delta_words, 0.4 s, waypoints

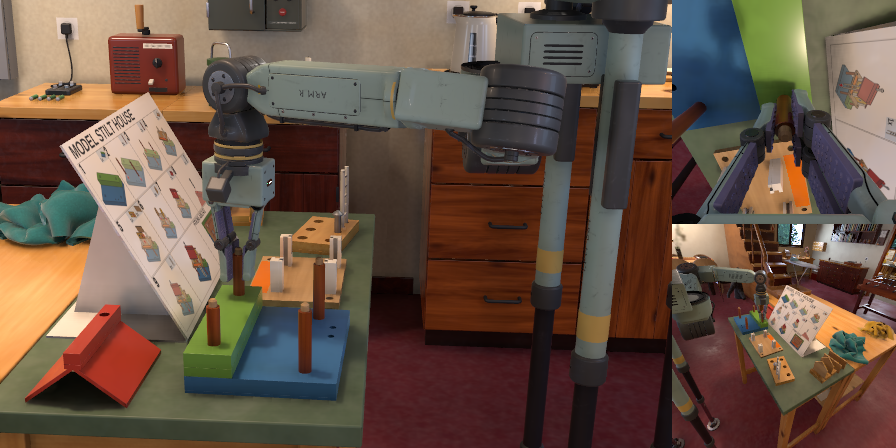R -126 418 1136, -2 100 1, -97 -2 26, 13. Base. Camera 510, 0 30 95, 100 -1 0

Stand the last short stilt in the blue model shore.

R down 8 tipaway 0 close 7 B500500500
